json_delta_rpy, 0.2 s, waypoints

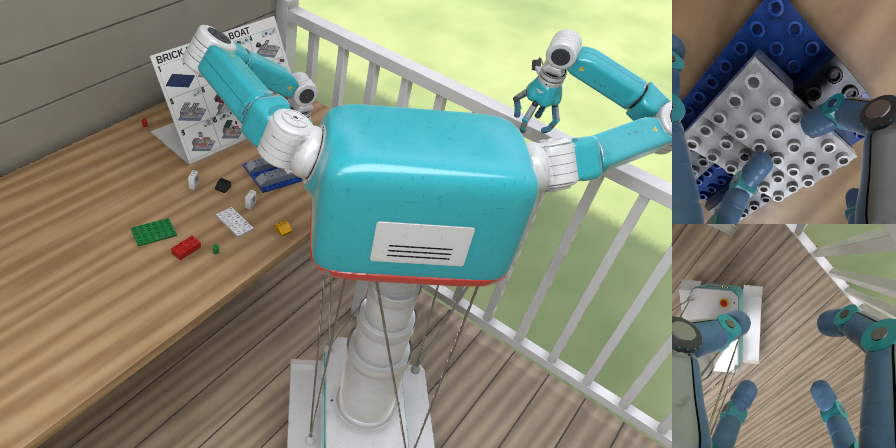R 333 -328 272, 12 1 -99, -64 -77 -9, 62, tips 0 -38 123, 38 0 123, 0 37 123, -38 0 123. L 427 248 38, -1 0 -100, 51 -86 0, 30, tips 0 23 112, 80 0 120, 0 -20 113, -80 0 119. Base. Camera -1004 267 1134, 73 -8 -68, -1 -99 10

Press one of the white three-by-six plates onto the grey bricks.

{"right": {"position": {"x": 0.1, "y": 0.0, "z": 0.0}, "thumb": {"thumb_x": 0.0, "thumb_y": -0.1, "thumb_z": 0.0}, "index": {"index_x": 0.1, "index_y": 0.0, "index_z": -0.1}, "middle": {"middle_x": 0.0, "middle_y": 0.1, "middle_z": 0.1}, "ring": {"ring_x": -0.1, "ring_y": 0.0, "ring_z": 0.1}}, "left": {"position": {"x": -0.3, "y": 0.2, "z": -0.9}, "grip": 0.31, "thumb": {"thumb_x": 0.0, "thumb_y": 3.0, "thumb_z": -0.6}, "index": {"index_x": 13.2, "index_y": 0.0, "index_z": -8.4}, "middle": {"middle_x": 0.0, "middle_y": -5.7, "middle_z": -1.6}, "ring": {"ring_x": -15.0, "ring_y": 0.0, "ring_z": -10.0}}, "base": {"forward": -0.1, "left": 0.0, "turn_left": 0.0}}
